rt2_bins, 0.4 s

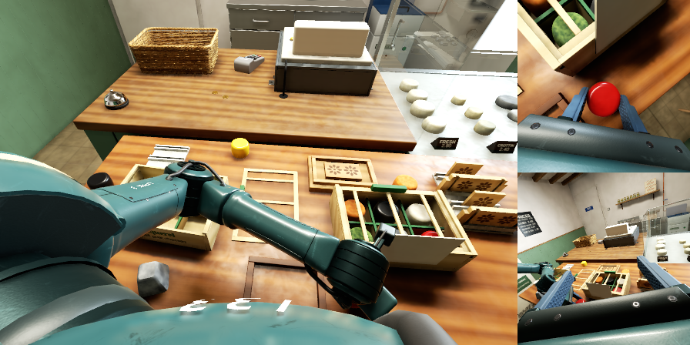R 379 -344 1209, 63 77 -7, 77 -63 -5, 110. L 345 -36 897, 35 -17 -92, -44 -90 0, 52. Base. Head 30 46. Camera 99 40 1399, 60 35 -72, 50 -87 0

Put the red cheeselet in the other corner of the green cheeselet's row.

0 128 128 128 128 128 128 0 130 132 157 128 128 130 142 128 128 128 128 128
